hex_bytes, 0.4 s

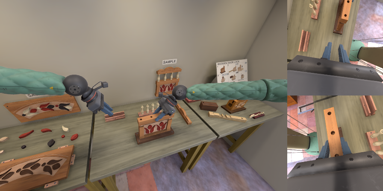R 77 492 449, -63 76 -19, -29 0 96, 34. L -178 398 401, 48 87 15, 29 0 -96, 23. Camera 683, 0 59 81, 100 0 0

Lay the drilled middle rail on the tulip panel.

7BB80784680B805809C8E7FF800800800800800C98
